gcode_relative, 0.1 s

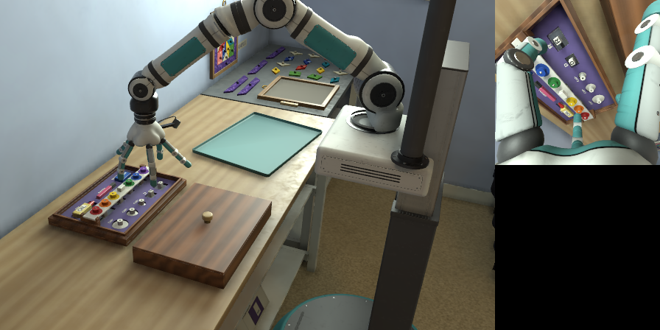R 653 223 123, 0 0 -100, -8 100 0, 149, tips 0 -79 147, 111 -36 130, 50 68 147, -50 68 147, -112 -37 130. Base. Camera -78 1371 866, 30 -83 -48, -93 -36 4

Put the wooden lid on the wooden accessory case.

G91 G1 X-15.6 Y5.7 Z2.9 A0.0 B0.0 C1.6 S133.3
M100 (thumb) 0.0 1.0 0.0
M100 (middle) -2.3 -2.8 0.1
M100 (ring) 2.3 -2.8 0.1
